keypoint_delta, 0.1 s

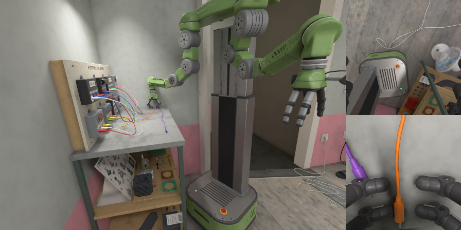R -199 345 1439, 0 100 0, -100 0 -2, 26, tips 18 -21 130, 18 21 131, -18 21 131, -18 -21 130. L 422 179 492, 0 100 0, -86 0 -51, 126, tips 18 74 147, 18 -74 147, -18 -74 147, -18 74 147. Base. Camera 1199, -2 28 96, 100 7 0

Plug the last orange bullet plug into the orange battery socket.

R496502499495500502504500502t500500500i500500500m500500500r500500500 L500500500 B500500500
